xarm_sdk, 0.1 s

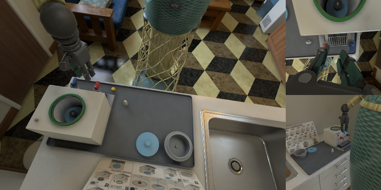R 633 -297 228, 1 0 -100, -24 -97 0, 33. Base. Camera 919 -3 708, -46 -6 -88, -24 97 6
arm.set_servo_cartesian([632.5, -296.7, 227.6, 179.9, -0.6, -14.1])
arm.set_gripper_position(251)
base.move(0.0, 0.0, 0.0)

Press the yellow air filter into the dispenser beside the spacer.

arm.set_servo_cartesian([591.6, -275.8, 203.3, 180.2, 0.1, -9.7])
